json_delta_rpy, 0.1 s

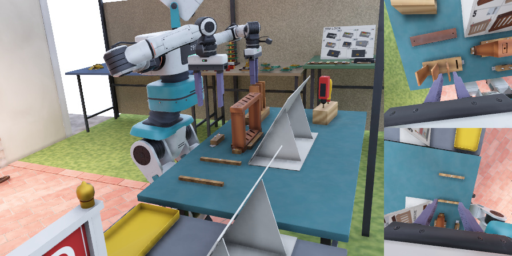R 376 -311 263, 0 1 -100, -100 -5 0, 66. L 309 317 211, 1 -1 -100, 4 -100 1, 32. Base. Camera 942 -1405 577, -48 82 -31, 87 49 -8

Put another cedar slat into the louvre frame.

{"left": {"position": {"x": -0.5, "y": 0.0, "z": -7.0}, "rotation": {"roll": 0.0, "pitch": 0.3, "yaw": 0.2}}}
